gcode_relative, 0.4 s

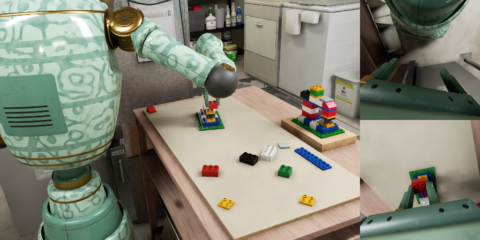R 249 -475 863, 0 -1 -100, -15 99 -1, 30. L 244 32 661, 0 0 -100, 0 100 0, 110. Base. Camera -903 -473 1321, 91 10 -41, 7 -99 -8

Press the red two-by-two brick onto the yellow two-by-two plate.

T1 G91 G1 X8.5 Y9.0 Z-13.8 A0.3 B0.0 C-0.8 S20.3
